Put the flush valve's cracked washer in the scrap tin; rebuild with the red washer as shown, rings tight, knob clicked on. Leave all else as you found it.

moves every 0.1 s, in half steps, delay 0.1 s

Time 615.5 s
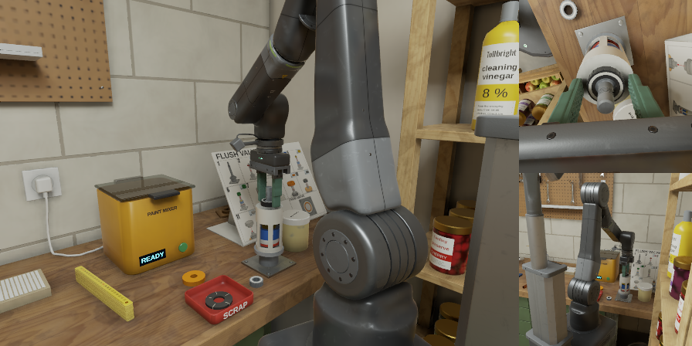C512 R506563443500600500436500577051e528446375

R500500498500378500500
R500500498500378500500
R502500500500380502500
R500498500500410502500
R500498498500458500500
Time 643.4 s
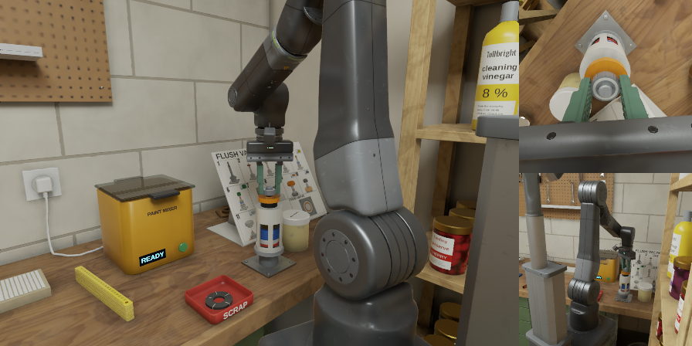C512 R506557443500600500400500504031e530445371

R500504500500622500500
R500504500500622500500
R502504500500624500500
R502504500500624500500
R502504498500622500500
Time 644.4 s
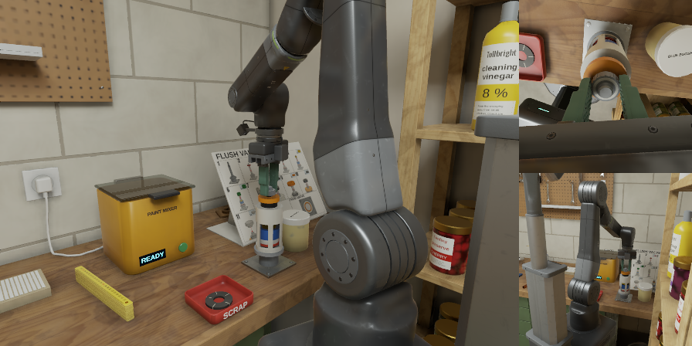C512 R506557443500600500573500568031e530445371

R501504496500624500500
R501504496500624500500
R501504496498622500500
R499504496498622500500
R499504496500622500500
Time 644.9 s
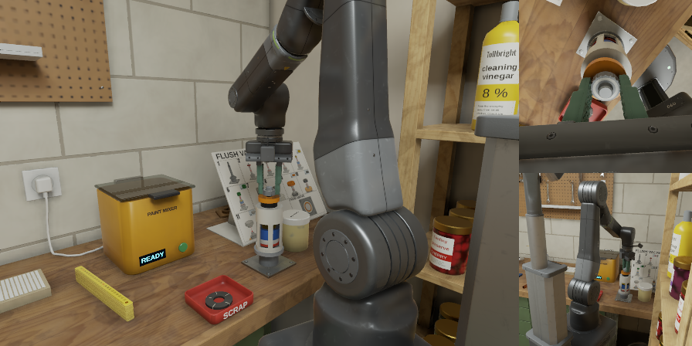C512 R506557443500600500593500464031e530445371

R499504496500624500500
R499504496500624500500
R499502496500622500500
R497502496500622502500
R498502498500624502500
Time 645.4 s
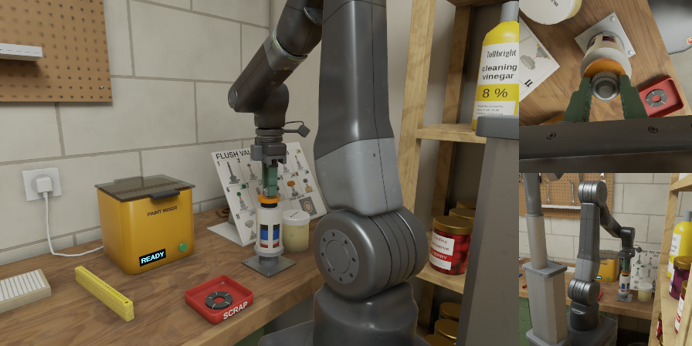C512 R507557443500600500519500402031e530445371

R498502498500624500500
R498502498500614500500
R498502498500572502500
R498502498500528502500
R498502498500506500500
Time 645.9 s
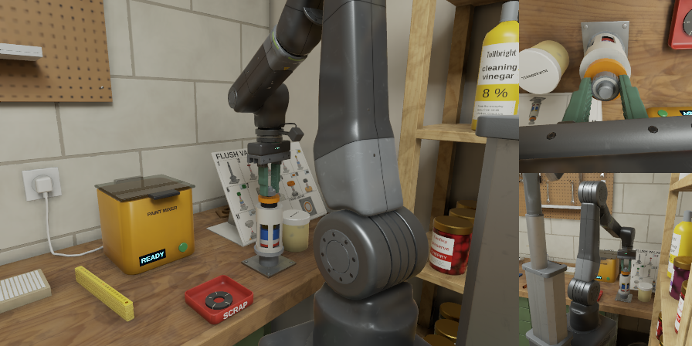C512 R506557443500600500430500429031e530445371

hold
hold
R500500498
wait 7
R500500498500500500511
hold
hold
hold
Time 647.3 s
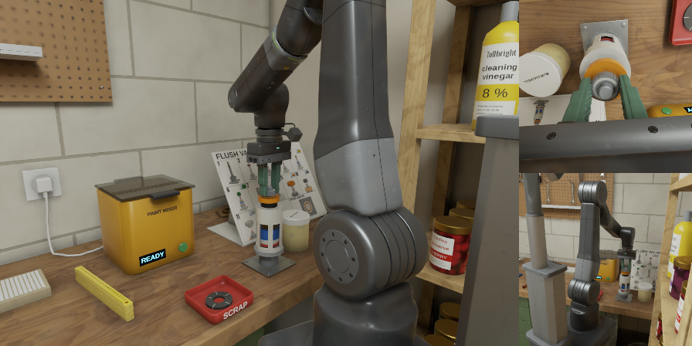C512 R506557443500600500428500431032e530445371

hold
R500500500500470500500
R500500500500422500500
R500500500500388500500
R500500500500380500500
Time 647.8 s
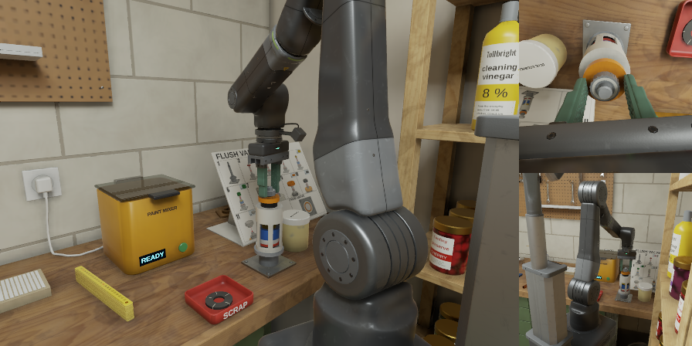C512 R506557443500600500458500409042e530445371

R500500500500378500500
R500500500500378500500
R500500500500378500500
R500498498500380500500
R502498498498380500500
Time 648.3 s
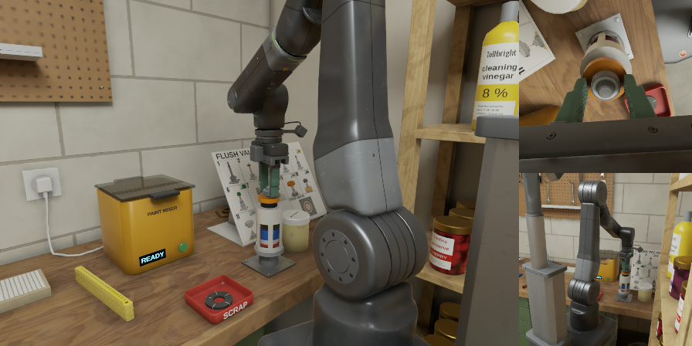C512 R506557443500600500555500417042e530445371

R502498498498378500500
R500500500500378500500
R500500500500378500500
R500498500500380500500
R500498500500380500500
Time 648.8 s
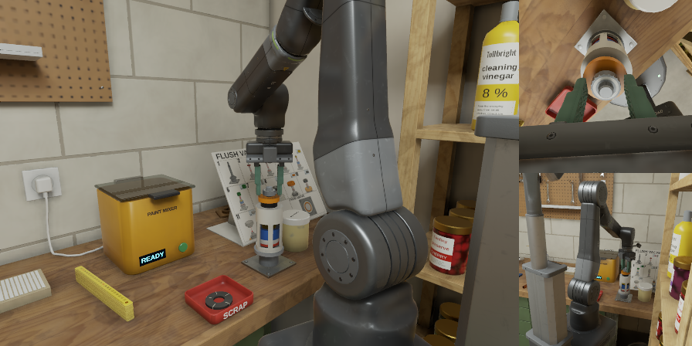C512 R506557443500600500597500524042e530445371

R502498498500378500500
R502500498500378500500
R500500500500378500500
R500500500500380500500
R500498500500380500500
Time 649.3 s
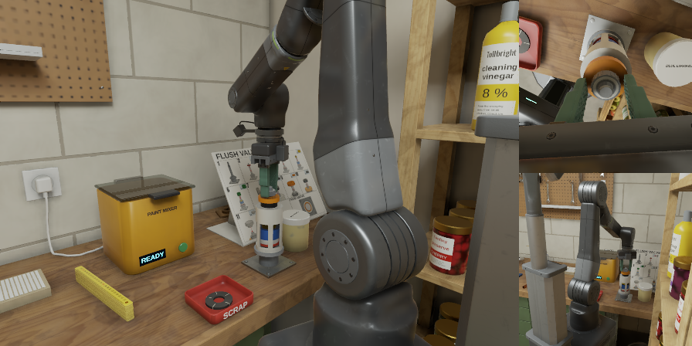C512 R506557443500600500531500595042e530445371

R502498498500378500500
R500498500500378500500
R500500500500378500500
R500500500500378500500
R502498498500380500500
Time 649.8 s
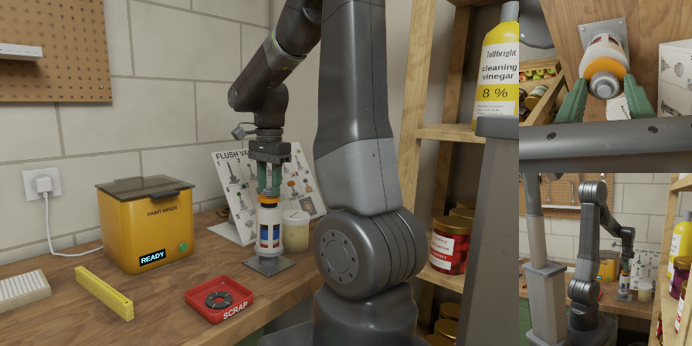C512 R506557443500600500421500561042e530445372

R500498498500380500500
R500500498500380500500
R500500500500410500500
R502498500500458502500
hold
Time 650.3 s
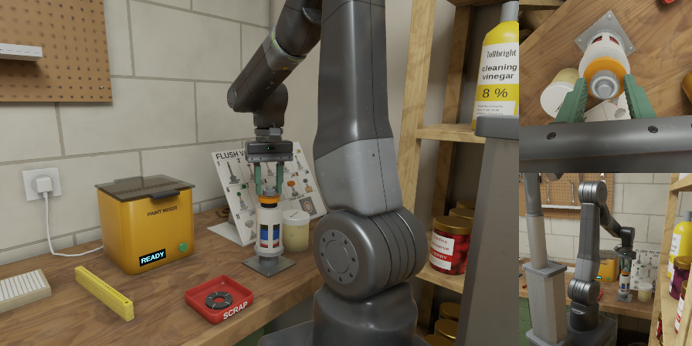C512 R506557443500600500404500471042e530445371

R502500498500500500500
R500500498500500500480
hold
hold
hold
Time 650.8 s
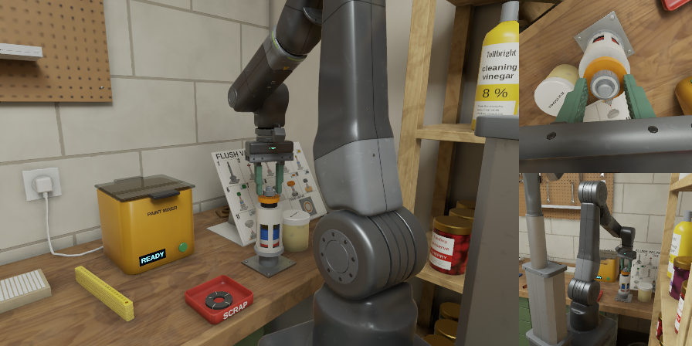C512 R506557443500600500405500469031e530445371

hold
R500500500500532500500
R500500500500580500500
R500500500500610500500
R500500500500620500500
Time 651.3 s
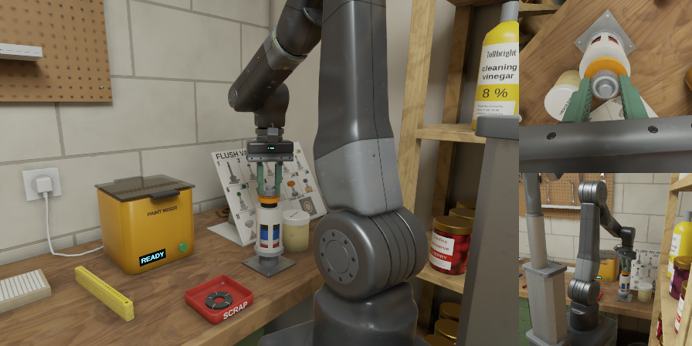C512 R506557443500600500400500507031e530445371

R500500500500622500500
R500500500500622500500
R500500500500620500500
R500500500500620500500
R498500500500622500500
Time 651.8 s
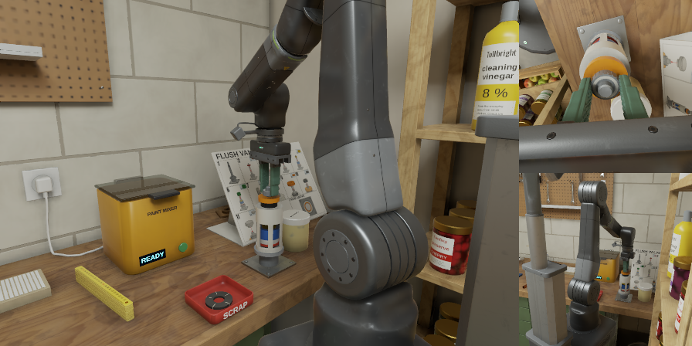C512 R506557443500600500462500592031e530445371

R498500500500622500500
R498500500500622500500
R498500500500622500500
R500500500500622500500
R500500500500620500500
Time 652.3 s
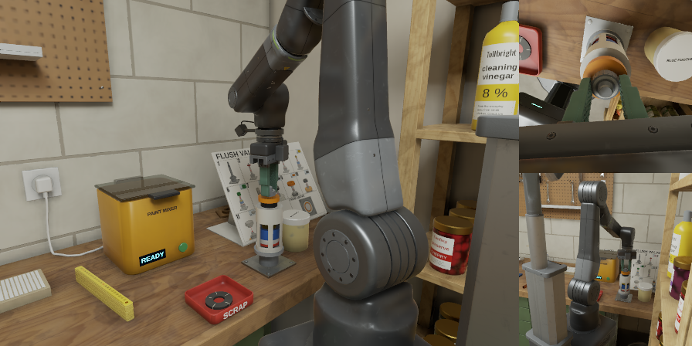C512 R506557443500600500567500574031e530445371

R500500500500620500500
R500498500500622500500
R500498500500622500500
R500498500500622500500
R500498500500622502500
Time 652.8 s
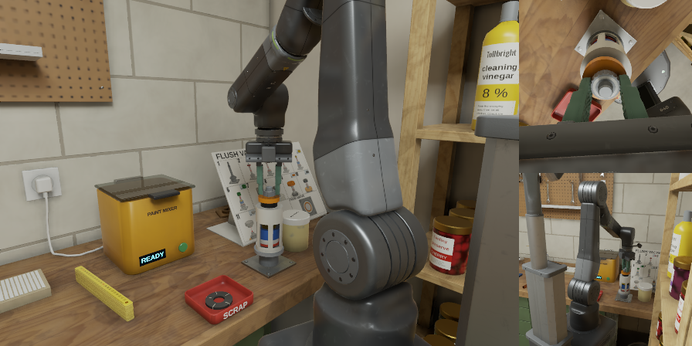C512 R506557443500600500596500472031e530445371

R500498500500622500500
R500498500500622500500
R500498500502622500500
R500498500502620500500
R500498500502620500500
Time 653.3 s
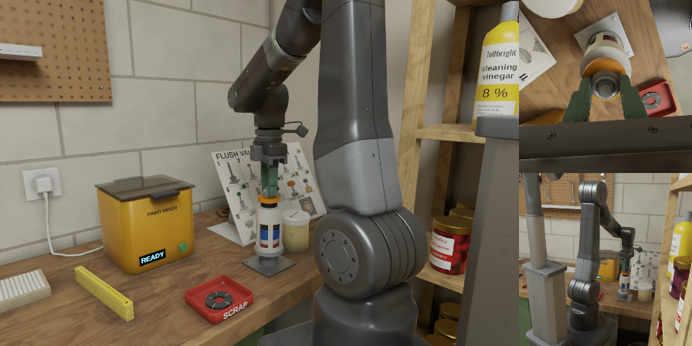C512 R506557443500600500516500401031e530445372

R500498500502622500500
R500498500502622500500
R500498500502590500500
R500498500502542500500
hold
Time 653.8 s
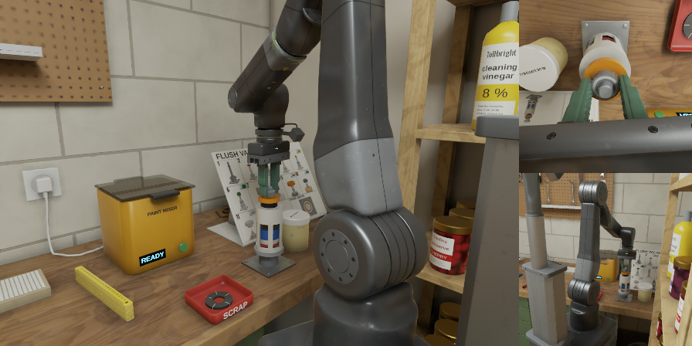C512 R506557443500600500431500427031e530445372

hold
R500498500502500500510
hold
hold
hold
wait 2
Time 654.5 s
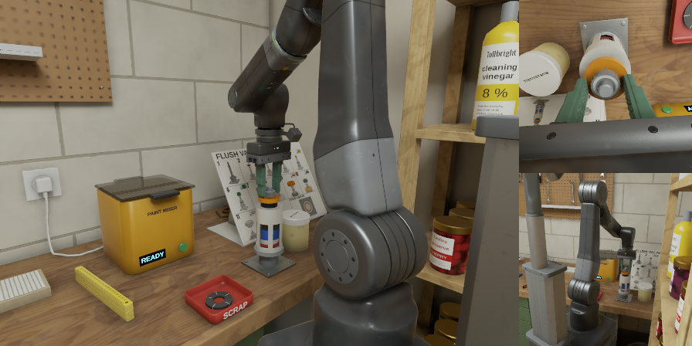C512 R506557443500600500428500431041e530445371

R502500498500488500500
R500500498500446500500
R500500498500402500500
R500500498500382500500
R502500498500380500500
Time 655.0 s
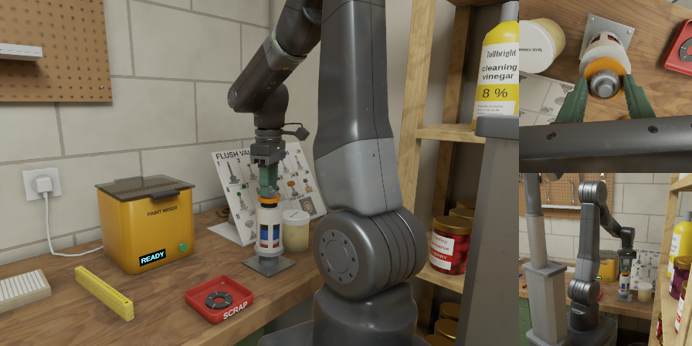C512 R506557443500600500469500405041e530445371

R502500500500380500500
R500500500500378500500
R500500500500378500500
R500500498500378500500
R502498498500378500500
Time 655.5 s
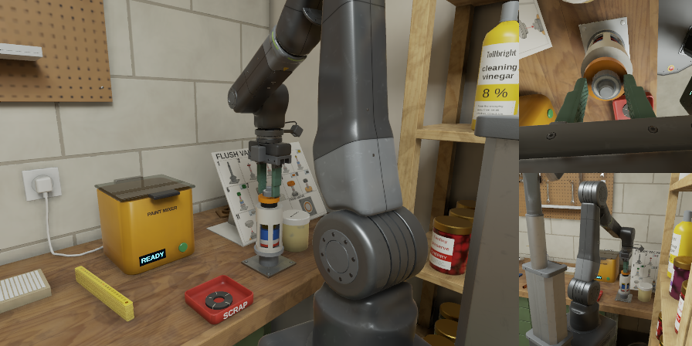C512 R506557443500600500579500439041e530445371

R500498498500380500500
R500500500500380500500
R500500500500378500500
R502500500500378500500
R502498498500378500500
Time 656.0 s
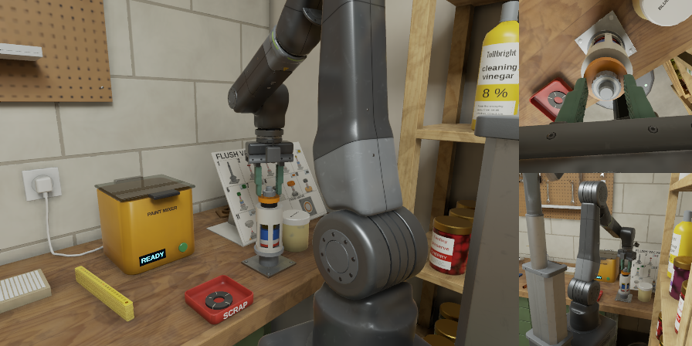C512 R506557443500600500594500535041e530445372

R500498498500380498500
R500500500500380500500
R500500500500378500500
R502500500500378500500
R500500498500378500500
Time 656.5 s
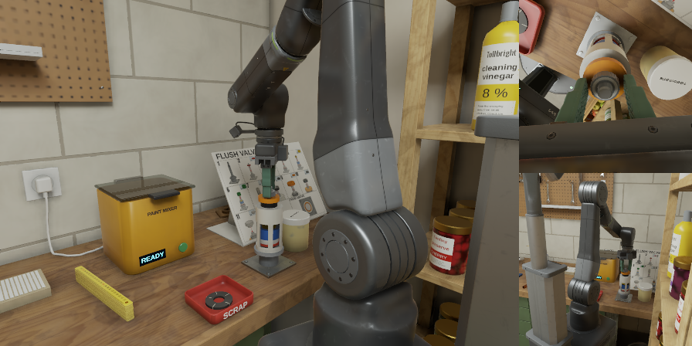C512 R506557443500600500498500600041e530445372

R500500498500380500500
R500498498500380500500
R502498500500378500500
R502500500500378502500
R500500500500380502500
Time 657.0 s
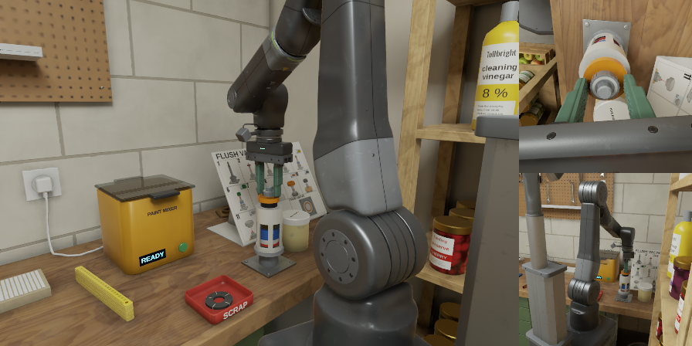C512 R506557443500600500414500552041e530445372

R500498498500380500500
R500498498500390500500
R502500498500432500500
R502500500
hold
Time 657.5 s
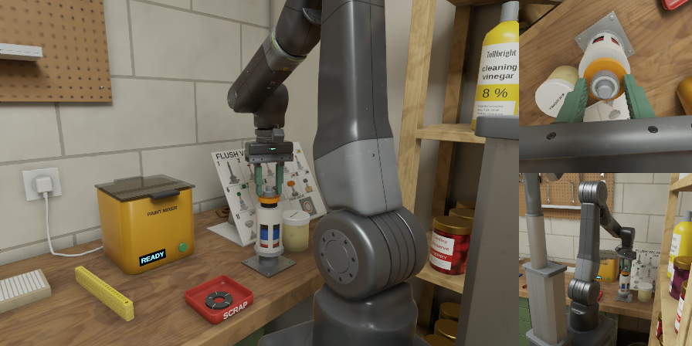C512 R506557443500600500405500469041e530445372

hold
R500500498500500500481
hold
hold
hold
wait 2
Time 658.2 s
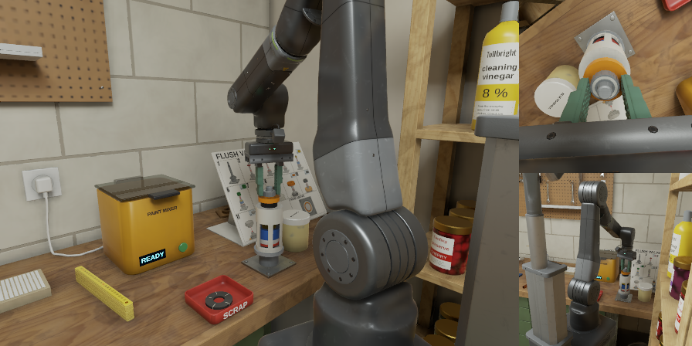C512 R506557443500600500405500469031e530445372

R500498500500512500500
R500498500500554500500
R500498500502598500500
R500498500502618500500
R500498500502620500500
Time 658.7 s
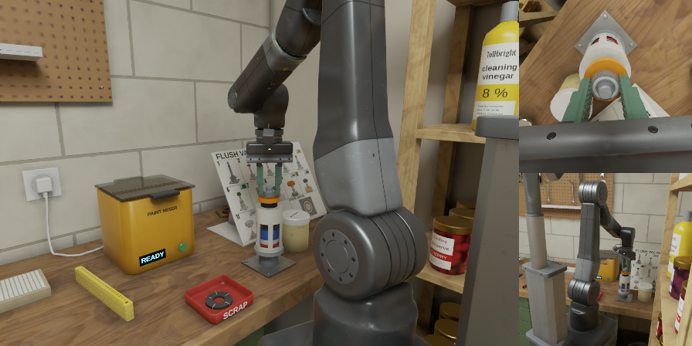C512 R506557443500600500400500507031e530445372

R500498500500620500500
R500498500500622500500
R500498500502622500500
R500498500500622500500
R500498500500622500500
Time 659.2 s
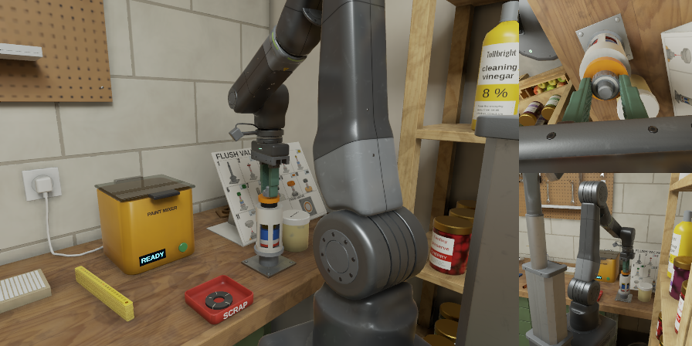C512 R506557443500600500462500593031e530445372

R500498500500622500500
R500498500500620500500
R500498500500620500500
R500498500500622500500
R500498500500622500500
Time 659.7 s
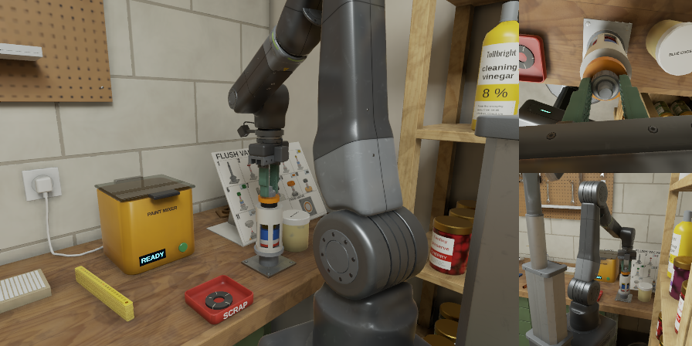C512 R506558443500600500575500566031e530445372

R500498500500622500500
R500498500500622500500
R500498500500622500500
R500498500500620500500
R500498500500620500500
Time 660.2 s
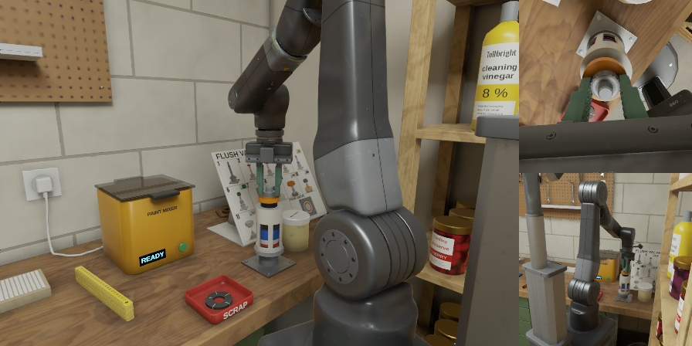C512 R506558443500600500592500461031e530445372

R500498500500622500500
R500498500500622500500
R500498500500622500500
R500498500500622500500
R500498500500622500500
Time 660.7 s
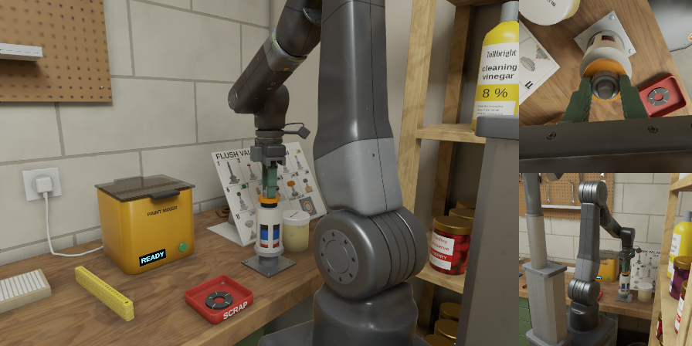C512 R506558443500600500505500400031e530445372

R500498500500620500500
R500498500500610500500
R500498500500568500500
hold
hold
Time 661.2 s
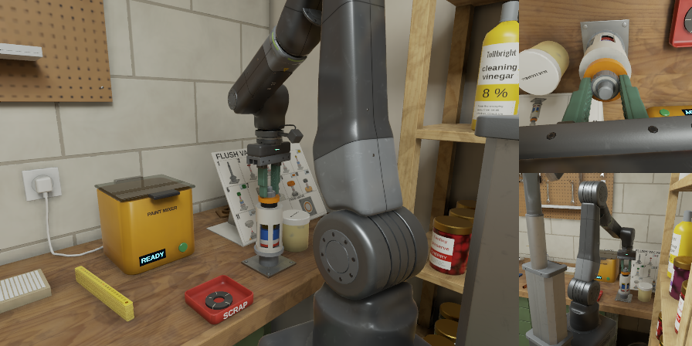C512 R506558443500600500428500431031e530445372

R500498500500500500510
hold
hold
R500498498
hold
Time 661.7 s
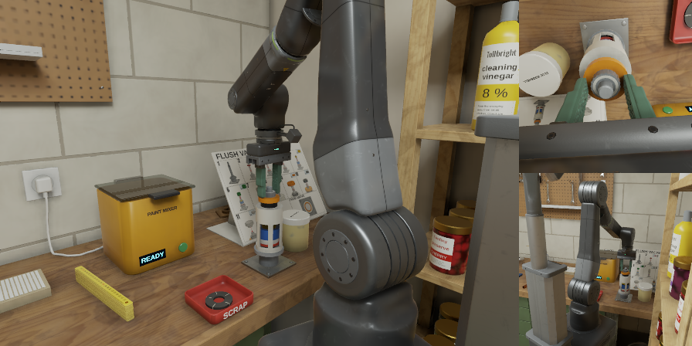C512 R506558443500600500428500431041e530445372

R500500498500472500500
R502500498500428500500
R502500498500398500500
R500500500500390500500
R500500500500390500500
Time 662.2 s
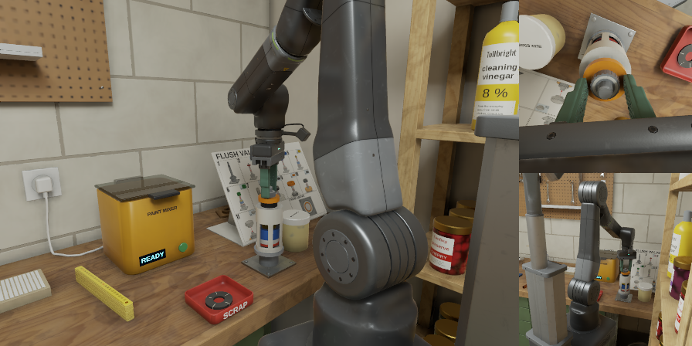C512 R506558443500600500474500403041e530445371

R500500498500390500500
R502500498500390500500
R502500500500390500500
R500498500500390500500
R500498498500390500500
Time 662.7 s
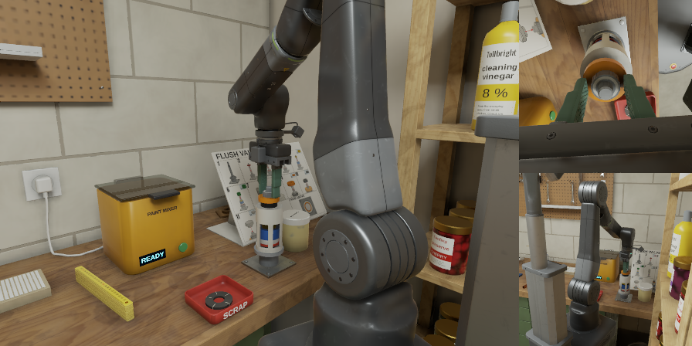C512 R506558443500600500569500427041e530445372

R500500498500390498500
R502500500500390498500
R500500500500418500500
R500498498500462500500
hold
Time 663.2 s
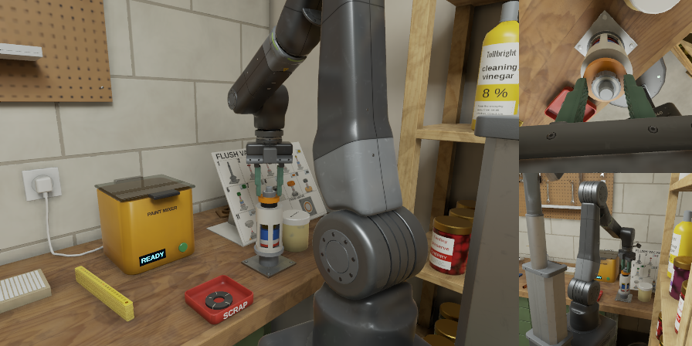C512 R506558443500600500600500507041e530445372

hold
R502500500500500500481
hold
hold
hold
hold
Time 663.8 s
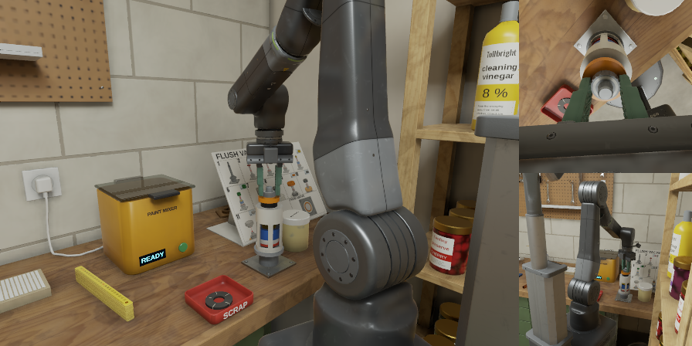C512 R506558443500600500600500507031e530445372

R500500500500528500500
R500500500500568500500
R500500500500596500500
R500500500500604502500
R500500500500604500500
